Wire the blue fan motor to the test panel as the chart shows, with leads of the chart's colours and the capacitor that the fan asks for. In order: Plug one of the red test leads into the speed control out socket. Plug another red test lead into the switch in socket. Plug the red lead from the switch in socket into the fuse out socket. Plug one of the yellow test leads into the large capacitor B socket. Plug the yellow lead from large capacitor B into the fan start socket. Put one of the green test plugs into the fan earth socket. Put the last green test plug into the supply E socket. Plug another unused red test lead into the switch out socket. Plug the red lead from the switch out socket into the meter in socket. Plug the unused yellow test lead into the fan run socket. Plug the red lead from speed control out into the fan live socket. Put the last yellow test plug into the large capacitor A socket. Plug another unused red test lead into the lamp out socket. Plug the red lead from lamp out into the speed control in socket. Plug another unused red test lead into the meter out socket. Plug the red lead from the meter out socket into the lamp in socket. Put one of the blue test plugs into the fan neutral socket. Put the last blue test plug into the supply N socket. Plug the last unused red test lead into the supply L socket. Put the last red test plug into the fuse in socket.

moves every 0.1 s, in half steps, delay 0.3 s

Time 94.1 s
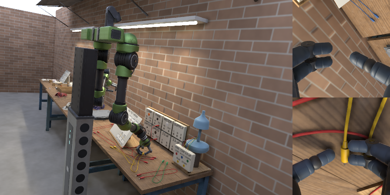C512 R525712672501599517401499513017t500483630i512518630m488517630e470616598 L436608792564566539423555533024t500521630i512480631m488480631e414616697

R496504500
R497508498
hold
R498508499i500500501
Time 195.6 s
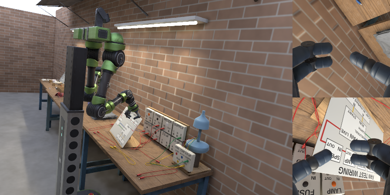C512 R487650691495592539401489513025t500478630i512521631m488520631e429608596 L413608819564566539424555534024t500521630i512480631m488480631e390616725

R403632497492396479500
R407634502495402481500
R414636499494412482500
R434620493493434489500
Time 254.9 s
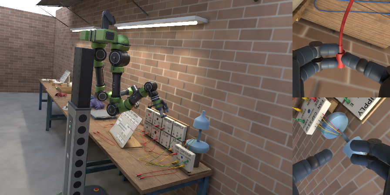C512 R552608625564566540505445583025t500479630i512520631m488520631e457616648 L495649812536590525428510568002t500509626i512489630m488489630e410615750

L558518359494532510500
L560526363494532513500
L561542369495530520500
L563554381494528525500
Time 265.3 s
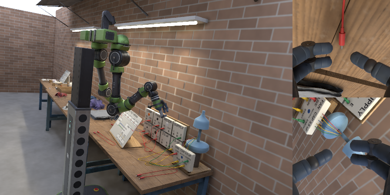C512 R552608625564566540505445583025t500479630i512520631m488520631e457616648 L436699834486598511436500423025t500522629i512480631m488480631e415610773

L495544497511488490500t500492496i500507498m500507498
L497540498509492494500t500501503i500500502m500500502
L498534499t500497500i500503500m500502500
L499530497t500503503i500498502m500498502
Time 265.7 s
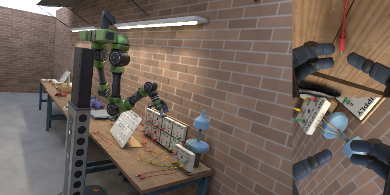C512 R552608625564566540505445583025t500479630i512520631m488520631e457616648 L436703834489598515440505421017t500517627i512483629m488483629e414610772

L499528497
L498526499
L498522499
L498514499
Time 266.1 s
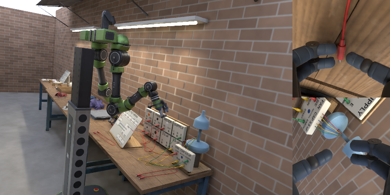C512 R552608625564566540505445583025t500479630i512520631m488520631e457616648 L436710834491598517442509419015t500516629i512484630m488484630e415609774

hold
Lt500501501
Lt500502502
hold
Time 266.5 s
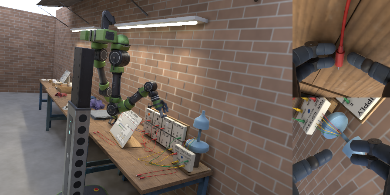C512 R552608625564566540505445583025t500479630i512520631m488520631e457616648 L436713833491598517442508419016t500517628i512484631m488483631e416608776

hold
Lt500497502i500505500m500505500
hold
Lt500496501i500505500m500505500
Lt500496501i500505500m500505500
Lt500501501i500505500m500501500
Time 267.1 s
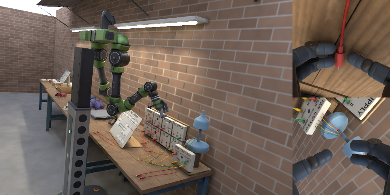C512 R552608625564566540505445583025t500479630i512520631m488520631e457616648 L436712833491598517442508419013t500515629i512486631m488485631e416608776

Lt500498498i500503498m500503498
hold
Lt500496499i500502499
hold
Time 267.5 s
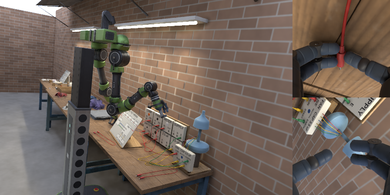C512 R552608625564566540505445583025t500479630i512520631m488520631e458616648 L436712833491598517442509419007t500513629i512490631m488488631e416608776

hold
L500498500
L502494501
L501486503
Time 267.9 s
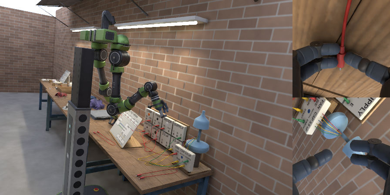C512 R552608625564566540505445583025t500479630i512520631m488520631e458616648 L436713833491598517442509419006t500512628i512490630m488489630e416609776

L501476503i500503498m500503499
L501462503504506498500t500496498
L503450502508514495500i500504498m500504499
L508432502511526493500t500495497i500504497
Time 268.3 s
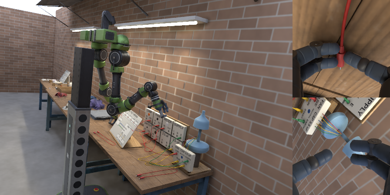C512 R552608625564566540505445583025t500479630i512520631m488520631e458616648 L436712834491598517442509419006t500512629i512489631m488489630e415609775

L512418500511536493500i500505497m500505498
L517402499511548493500
L521392496512560496500t500494497i500506497m500506497
L529384492511576497500
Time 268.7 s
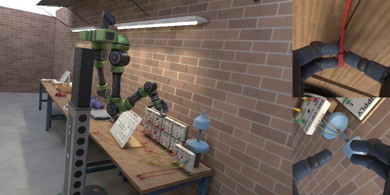C512 R552608625564566540505445583025t500479630i512520631m488520631e457616648 L437703835495598522435514425005t500511628i512489631m488489631e411612766

L534380486511588502500t500494497
L540378477506594506500t500493496i500507496m500507496
L542380469504596509500i500508496
L542382462502596513500t500493496i500508495
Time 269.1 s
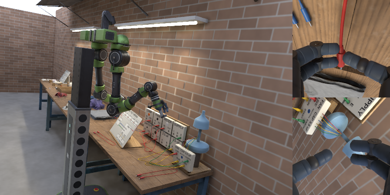C512 R552608625564566540505445583025t500479630i512520631m488520631e457616648 L441688834505596527417519448004t500510628i512489631m488489631e406615757

L539388456501592514500t500493496i500509495m500508495
L532404459498580515500
L523424462497562512500t500492496m500509495
L514454478498538508500
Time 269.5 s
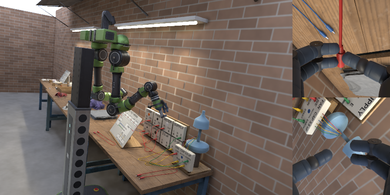C512 R552608625564566540505445583025t500479630i512520631m488520631e458616648 L449666829516596523401515505003t500510627i512489631m488489631e402616749

Lt500491495i500510494m500510494
hold
L498498499t500490494i500511493m500511494
hold
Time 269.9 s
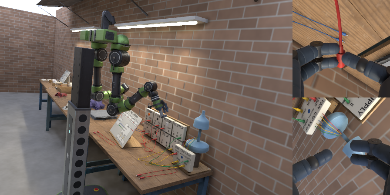C512 R552608625564566540505445583025t500479630i512520631m488520631e458616648 L453654824516597516408509537003t500509627i512489631m488489631e401616747

Li500512493m500512493
Lt500489494
hold
Lt500488492i500513492m500513492 B504504493
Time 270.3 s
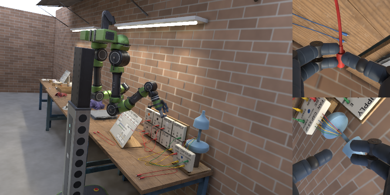C512 R552608625564566540505445583025t500479630i512520631m488520631e458616648 L453654823516597516408509538002t500509627i512489631m488489631e401616747

B514513477
B525524459
Lt500487491i500514491m500514491 B531530448
B532531448
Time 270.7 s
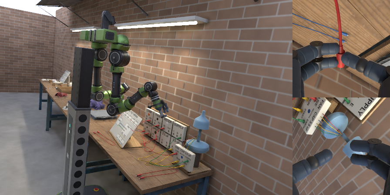C512 R551608624565566539506445583025t500479630i512520631m488520631e457616650 L455653823517597516409509540002t500509627i512490631m488489631e403616750

B527525457
B516515474
hold
hold
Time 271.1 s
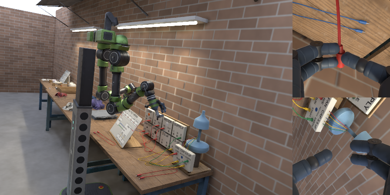C512 R546608623569566529518445582025t500479630i512520631m488520631e457616660 L479654834519597513415509552002t500509626i512490631m488489631e418616767

hold
hold
hold
hold
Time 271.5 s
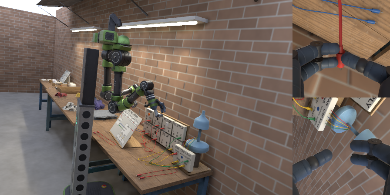C512 R545608620570566527520445581025t500479630i512520631m488520631e457616661 L484653833519597513417509555002t500509626i512490631m488489631e419616768

hold
hold
hold
hold
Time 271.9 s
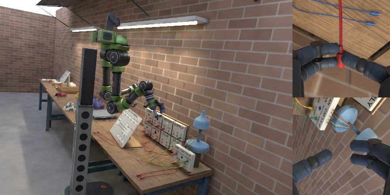C512 R545608621570566527520445581025t500479630i512520631m488520631e457616661 L484654834519597513417509554002t500509626i512490631m488489631e419616768

hold
hold
hold
L521498489501506498500
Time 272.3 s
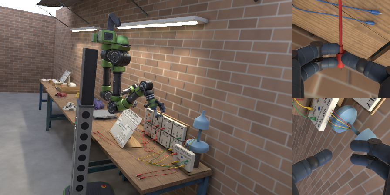C512 R545608620570566527520445581025t500479630i512520631m488520631e456616661 L484653834519597513417509555002t500509626i512490631m488489631e419616768

L540492468502512494500
L542476428506520483500
L530462392511524472500
L515454365511528466500
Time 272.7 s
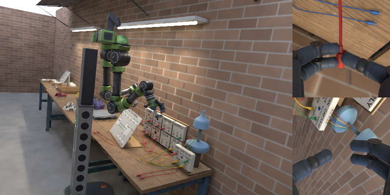C512 R545608621570566527520445581025t500479630i512520631m488520631e457616661 L486654833520597513417509556002t500509626i512490631m488489631e420616768

L512454355508532467500t500485489i500516489m500516490
L525462355505536470500t500483487i500518488m500518488
L542472360501538475500t500481485i500520487m500519487
L563484363498540478500
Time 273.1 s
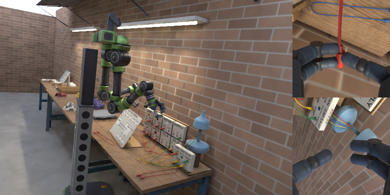C512 R545608620570566527520445581025t500479630i512520631m488520631e457616661 L492648816535593515428517567002t500509626i512490631m488489631e406615762

L575490366496540481500
L580496368495538485500
L584498369494536487500
L586504370492532488500
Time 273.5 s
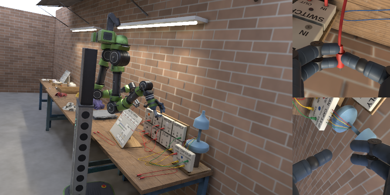C512 R545608620570566527520445581025t500479630i512520631m488520631e457616661 L499643793550586507446524581002t500508626i512490632m488489631e399615764

L588512371491530490500
L586526374491526495500
L583544377493522497500
L574568389492514503500
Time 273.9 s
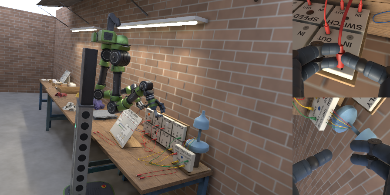C512 R545608620570566527520445581025t500479630i512520631m488520631e457616661 L513643771556583494465530589002t500508626i512490632m488489631e407616767

L565592403494508511500
L549614427495502518500
R496498500 L536630450499496521500
L519636473499492525500
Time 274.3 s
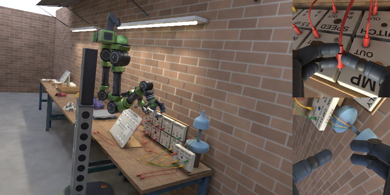C512 R545608620570566527520445581025t500479630i512520631m488520631e457616661 L527651751555582485475533591002t500508626i512490632m488489631e420616764

L507636488501490526500
L499628497503488527500
L495618502503488527500
L492604505505488527500
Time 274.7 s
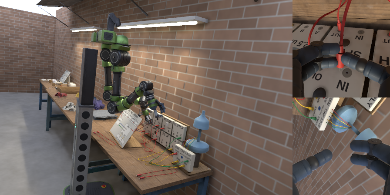C512 R545608620570566527520445581025t500479630i512520631m488520631e457616661 L533673743545588485469531590002t500508626i512490632m488489631e432614760

L489592507505490527500
L487570506505492526500
L490550505505496521500
L492526503
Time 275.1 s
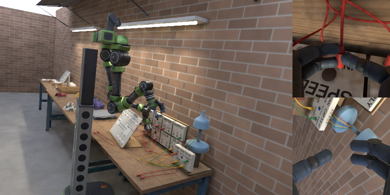C512 R545608620570566527520445581025t500479630i512520631m488520631e456616661 L533693743532594490459524588002t500508626i512490632m488489631e444611757

Lt500484488i500517488m500517489
Lt500487491i500514490m500515491
hold
hold
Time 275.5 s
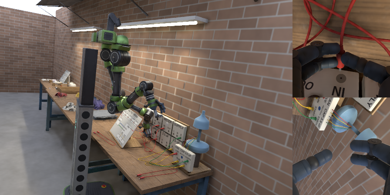C512 R545608620570566527520445581025t500479630i512520631m488520631e456616661 L531701743522597493454517587002t500508626i512490632m488489631e451608755

hold
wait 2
L496498500
hold
hold
